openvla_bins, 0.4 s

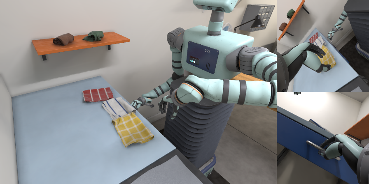R -42 133 1112, -44 79 -43, -39 -60 -70, 0, tips 13 38 102, 19 48 105, 3 39 103. L 124 91 690, -3 85 53, 57 45 -69, 36, tips 13 -15 104, 18 -64 106, 3 -64 105. Base. Camera 1414, 3 -84 -53

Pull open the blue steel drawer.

145 122 138 128 128 128 0 128 128 128 128 128 128 128 128 128 128 128 128 128 128 128 113 128 128 128 128 128 128 128 128 128 128 128 128
